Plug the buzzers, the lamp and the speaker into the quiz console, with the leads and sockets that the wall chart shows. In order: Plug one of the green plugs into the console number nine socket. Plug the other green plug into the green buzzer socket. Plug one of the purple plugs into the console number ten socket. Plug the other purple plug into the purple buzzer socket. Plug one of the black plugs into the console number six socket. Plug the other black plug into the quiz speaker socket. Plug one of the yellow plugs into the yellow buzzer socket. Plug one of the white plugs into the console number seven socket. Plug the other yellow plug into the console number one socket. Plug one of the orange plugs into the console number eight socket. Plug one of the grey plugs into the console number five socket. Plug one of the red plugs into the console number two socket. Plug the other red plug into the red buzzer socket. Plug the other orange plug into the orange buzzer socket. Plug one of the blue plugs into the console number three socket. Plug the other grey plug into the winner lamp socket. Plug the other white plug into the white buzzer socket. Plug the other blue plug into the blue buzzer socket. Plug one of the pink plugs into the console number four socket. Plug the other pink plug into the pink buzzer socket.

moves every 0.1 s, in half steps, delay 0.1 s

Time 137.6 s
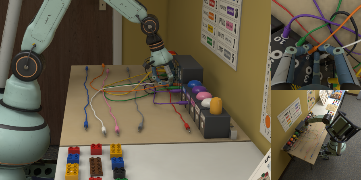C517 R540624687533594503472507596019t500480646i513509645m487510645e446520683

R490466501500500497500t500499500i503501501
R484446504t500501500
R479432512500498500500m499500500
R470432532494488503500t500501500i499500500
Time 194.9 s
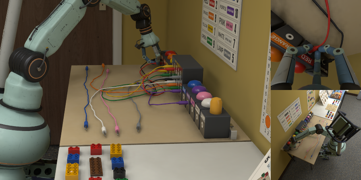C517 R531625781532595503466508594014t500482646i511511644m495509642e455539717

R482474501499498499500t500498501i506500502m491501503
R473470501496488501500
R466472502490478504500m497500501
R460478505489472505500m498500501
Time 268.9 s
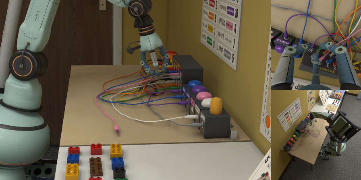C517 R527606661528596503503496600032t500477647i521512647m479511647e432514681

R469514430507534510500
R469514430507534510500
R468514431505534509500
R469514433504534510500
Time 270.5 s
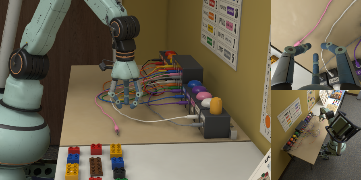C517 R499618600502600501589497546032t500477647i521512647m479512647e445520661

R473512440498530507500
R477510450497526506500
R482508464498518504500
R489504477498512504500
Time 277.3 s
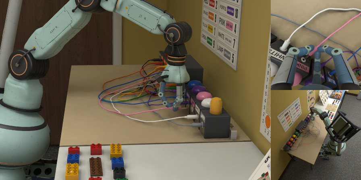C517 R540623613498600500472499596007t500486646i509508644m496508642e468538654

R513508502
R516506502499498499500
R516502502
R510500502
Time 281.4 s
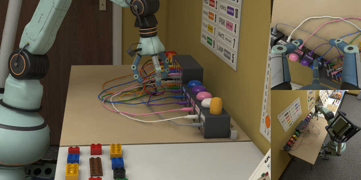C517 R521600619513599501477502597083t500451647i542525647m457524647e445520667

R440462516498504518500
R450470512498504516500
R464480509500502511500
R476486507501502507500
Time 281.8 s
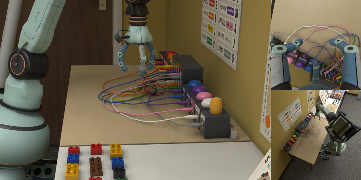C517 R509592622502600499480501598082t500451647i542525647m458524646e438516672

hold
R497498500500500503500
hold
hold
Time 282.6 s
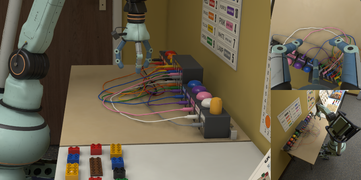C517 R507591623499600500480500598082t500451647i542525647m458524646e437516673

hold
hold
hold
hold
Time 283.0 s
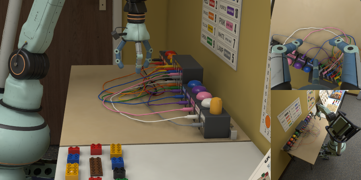C517 R507591623499600500480500598082t500451647i542525647m458524646e437516673

done
